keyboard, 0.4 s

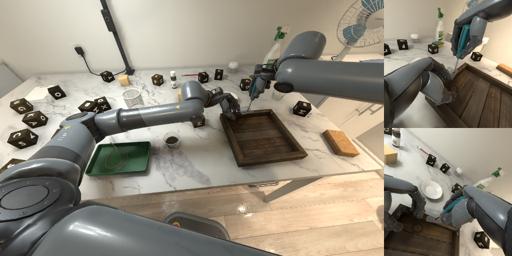R 257 313 444, 1 100 -1, 5 1 100, 1, tips 25 36 122, 25 62 126, 6 45 118, -14 43 56. L 184 377 408, 66 69 -29, -42 3 -90, 34, tips 17 -22 124, 26 -72 125, 6 -72 124, -15 -73 121. Base. Head 13 50. Camera 443, 0 76 65, 100 0 0

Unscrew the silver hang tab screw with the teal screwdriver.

R> d4 r1 w3 q45 x1
